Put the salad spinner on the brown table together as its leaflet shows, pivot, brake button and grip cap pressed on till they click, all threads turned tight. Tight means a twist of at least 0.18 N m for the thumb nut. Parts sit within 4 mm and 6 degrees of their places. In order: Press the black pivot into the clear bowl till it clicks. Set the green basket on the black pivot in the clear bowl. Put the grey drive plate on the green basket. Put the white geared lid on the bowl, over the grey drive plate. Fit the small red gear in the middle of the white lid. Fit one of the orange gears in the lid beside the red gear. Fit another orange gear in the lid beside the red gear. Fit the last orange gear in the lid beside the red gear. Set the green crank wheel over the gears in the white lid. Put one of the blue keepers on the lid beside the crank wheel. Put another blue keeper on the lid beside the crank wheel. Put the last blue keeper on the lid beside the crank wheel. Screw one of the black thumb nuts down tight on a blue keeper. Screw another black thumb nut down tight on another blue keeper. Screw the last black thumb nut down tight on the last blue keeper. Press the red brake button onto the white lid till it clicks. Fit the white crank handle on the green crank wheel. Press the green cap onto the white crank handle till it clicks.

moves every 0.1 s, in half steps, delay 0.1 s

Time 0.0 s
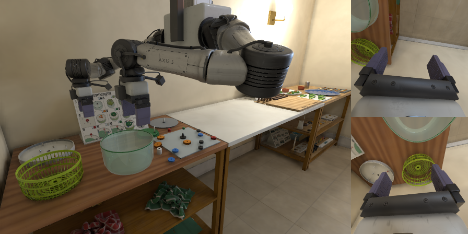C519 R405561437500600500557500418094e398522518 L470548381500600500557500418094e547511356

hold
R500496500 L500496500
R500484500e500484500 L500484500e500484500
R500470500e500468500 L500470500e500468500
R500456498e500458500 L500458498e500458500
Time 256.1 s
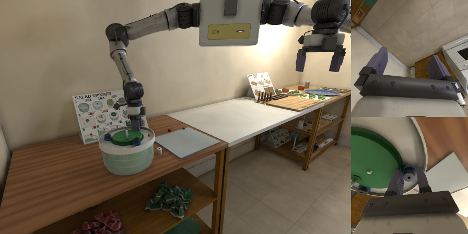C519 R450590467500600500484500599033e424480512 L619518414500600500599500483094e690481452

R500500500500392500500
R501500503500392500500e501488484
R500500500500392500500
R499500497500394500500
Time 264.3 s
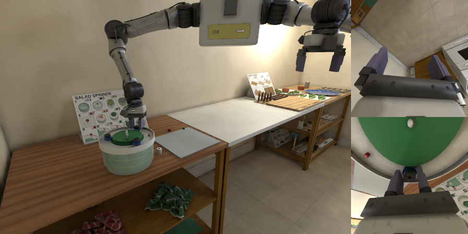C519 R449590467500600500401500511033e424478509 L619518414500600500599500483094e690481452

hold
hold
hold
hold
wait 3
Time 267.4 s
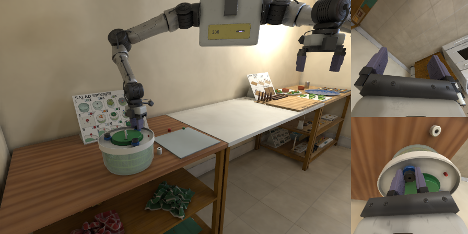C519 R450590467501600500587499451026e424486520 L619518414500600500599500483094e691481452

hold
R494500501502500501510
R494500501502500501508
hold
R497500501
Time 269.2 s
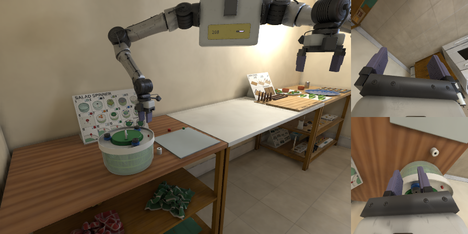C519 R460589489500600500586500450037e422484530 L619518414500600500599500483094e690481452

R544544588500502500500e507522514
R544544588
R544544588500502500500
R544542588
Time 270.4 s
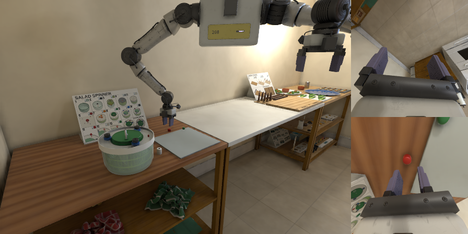C519 R486615541500600500585500447037e433506545 L619518414500600500599500483094e690481452

R504506512
hold
hold
hold
hold
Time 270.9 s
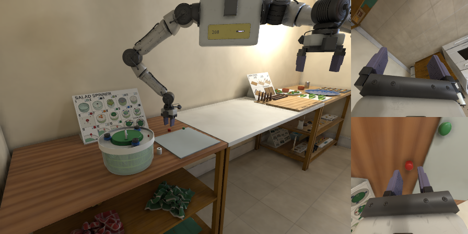C519 R486616542500600500585500447037e434507545 L619518414500600500599500483094e690481452

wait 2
R502516501500502500500
R501532503
R501538503
R500534500e516522491
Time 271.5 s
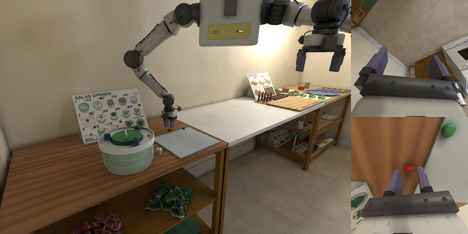C519 R486622543499600500584500446037e436510545 L619518414500600500599500483094e690481452

R498526499
R501518498
R501510503501500498500
hold
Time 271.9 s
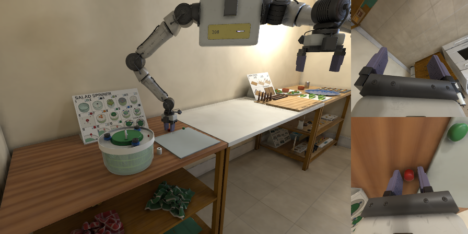C519 R486626543500600500584500446037e438513544 L619518414500600500599500483094e690481452

hold
R500500500500500500463
R500500500
hold
hold
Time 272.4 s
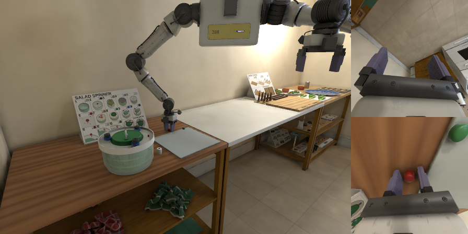C519 R486626543500600500584500446032e438513544 L619518414500600500599500483094e690481452

hold
hold
hold
hold
R499476497
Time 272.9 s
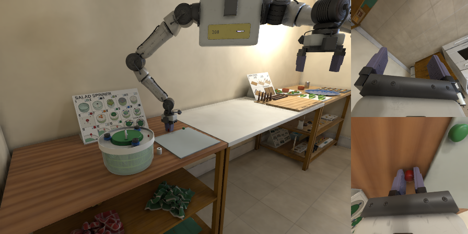C519 R486626543500600500584500446021e438513544 L619518414500600500599500483094e690481452

R498452489500502500500
R489438463500510500500
R484434438500518500500
R480438419500522500500
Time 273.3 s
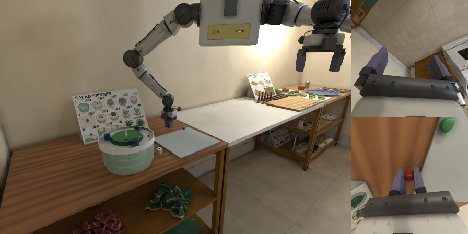C519 R485615538500600500581500442021e432505543 L619518414500600500599500483094e690481452

R480444412500524500500e474460470
R479448406500526500500e478464468
R479448406500526500500e480466472
R479448410500524500500
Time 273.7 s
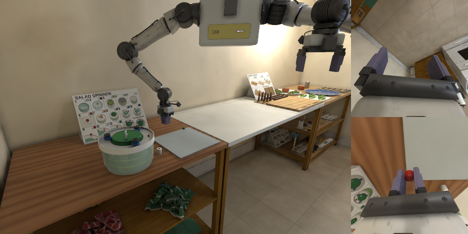C519 R480601516500600500567500426021e427497537 L619518414500600500599500483094e690481452

R480450409500524500500
R478454405500526500500
R479458403500526500500
R479462403499526502500
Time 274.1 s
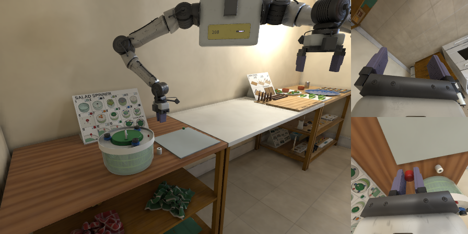C519 R475591496500600501552500415021e425492532 L619518414500600500599500483094e690481452

R478468401499528502500
R478476398500528500500e503500456
R476480397498528499500
R476482397498528499500
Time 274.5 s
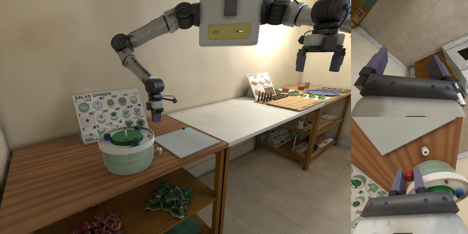C519 R470585474500600500533500406021e426492524 L619518414500600500599500483094e690481452

R477486402500526500500
R480488412499524502500
R483488428499520502500
R488492453500514500500
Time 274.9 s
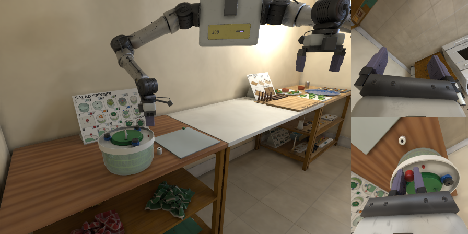C519 R466582455500600500515500401021e429495515 L619518414500600500599500483094e690481452

R491496470500508500500
R496498485
hold
hold
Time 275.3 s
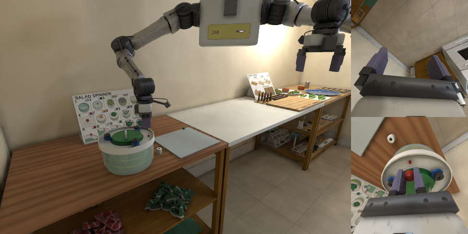C519 R465582451500600500512500401021e430496513 L619518414500600500599500483094e690481452

hold
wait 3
R507514500
R510528500
R510536500
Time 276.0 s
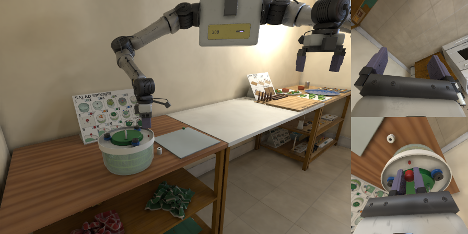C519 R466584451500600500512500401021e431498512 L618518414500600500599500483094e690481452

R502536501e511514488
R500532500
R498524499
R499520502
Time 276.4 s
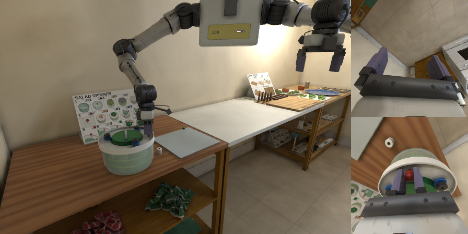C519 R467591450500600500512500401021e433501510 L619518414500600500599500483094e690482452

R502516501
R500508500
R500504500
hold
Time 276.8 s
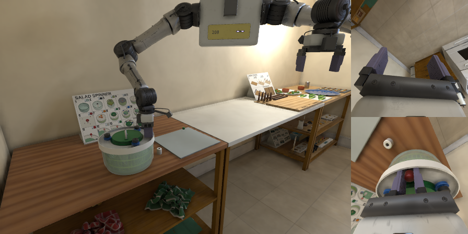C519 R467593451500600500512500401021e434502510 L619518414500600500599500483094e690481452

hold
R500508500
R500512500
R502514501
R502516501
hold
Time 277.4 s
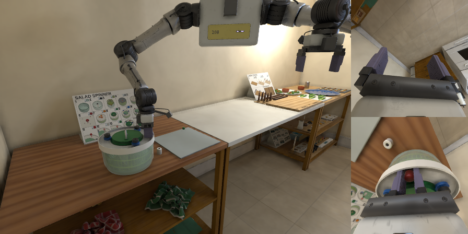C519 R466593450500600500512500401021e434502510 L618519414500600500599500483094e690481452

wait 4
R502508501
R502504501500500500510
R502502501
hold
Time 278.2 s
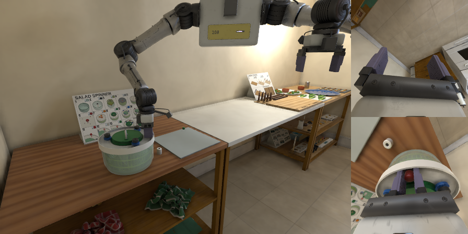C519 R466593450500600500512500401021e434502510 L618518414500600500599500483094e690482452

hold
hold
hold
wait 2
R500476500
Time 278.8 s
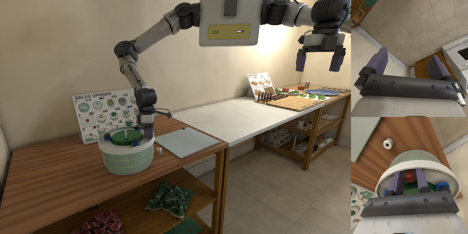C519 R467594451500600500512500401031e434502510 L619518414500600500599500483094e690482452

R502456504501500503506
R516454523498496513500
R535472545496492524500
R546510558496490531500
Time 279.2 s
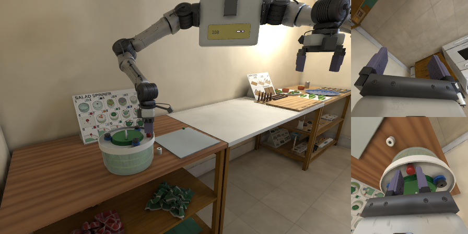C519 R470585456491600498515500401037e431499513 L618518414500600500599500483094e690482452

R546546558495488533500
R539572549495490525500e536552493
R530582537496494517500
R519578522498496511500
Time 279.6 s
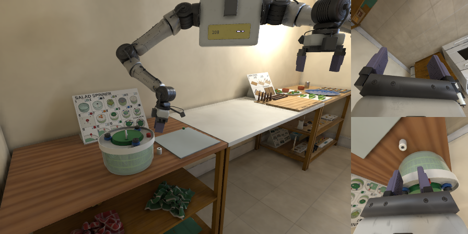C519 R478596465473596494521500402037e438509512 L619518414500600500599500483094e690481452

R513568516500498507500
R508546510499498504500
R504528505498498503500
R501512503499500502500
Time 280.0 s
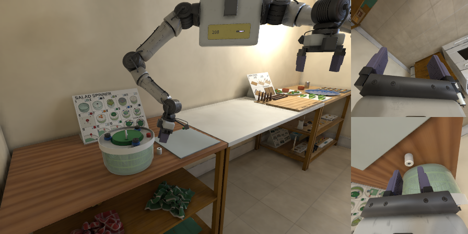C519 R480609468469595493523500403037e444516512 L619518414500600500599500483094e690481452

hold
hold
R500500500
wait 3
R494522498
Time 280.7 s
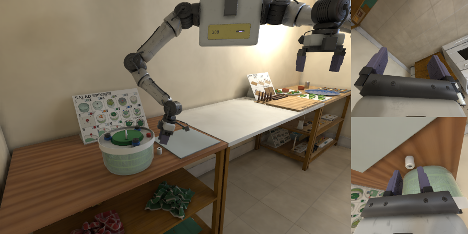C519 R480610469468595492523500403037e444516512 L619518414500600500599500483094e690481452

R489542495e516514491
R486550495e520516489
R485544494
R487536498
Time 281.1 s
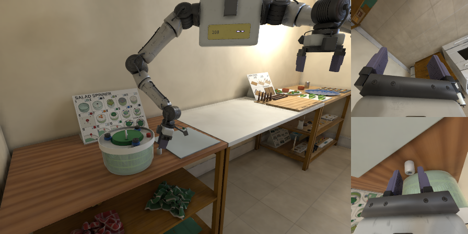C519 R478619468468594493523500403037e448520511 L619518414500600500599500483094e690481452

R493524500
R497512501
hold
hold
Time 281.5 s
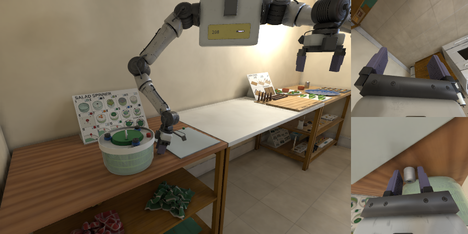C519 R476623467468595492523500403037e450521511 L619518414500600500599500483094e690481452

R500500500500500500463
hold
hold
hold
hold
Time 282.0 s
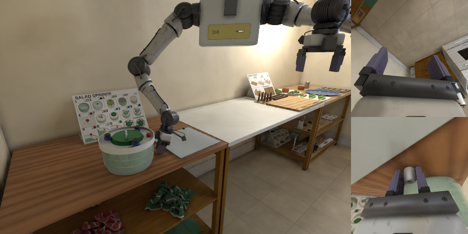C519 R476623467468595492523500403025e450521511 L619518414500600500599500483094e690481452

hold
hold
hold
R512492496
R525488495
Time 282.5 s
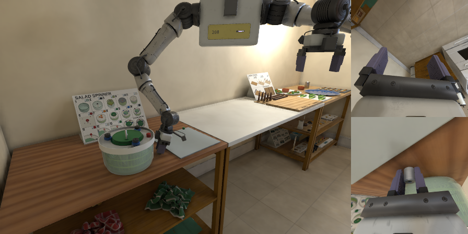C519 R478622467468595492523500403025e450521510 L619518414500600500599500483094e690481452

R536492493
R536500493
R525508495
R508512498500500500512
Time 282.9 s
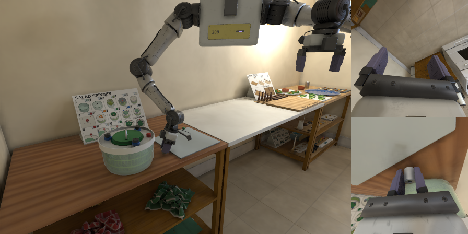C519 R484622466468595493523500403025e453523509 L619518414500600500599500483094e690481452

R502508501
R500502500
hold
hold
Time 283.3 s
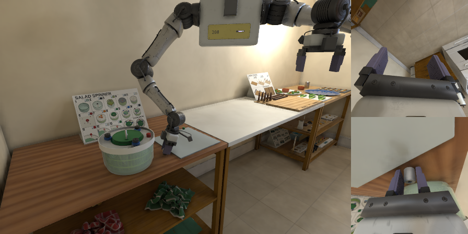C519 R484623466468595493523500403037e454524509 L619518414500600500599500483094e690481452

hold
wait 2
R500480500e489488495
R500460500500500500503e476478496
R497438498
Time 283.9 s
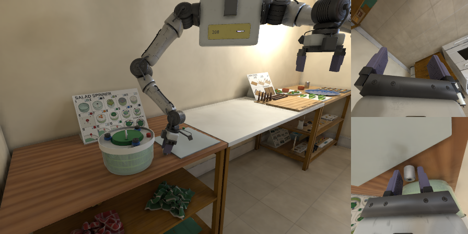C519 R484617466468595492523500403037e451522508 L619518414500600500599500483094e690481452

R497430501502500497500
R500448500507502476500
R502476501510502456500
R500500500510502456500
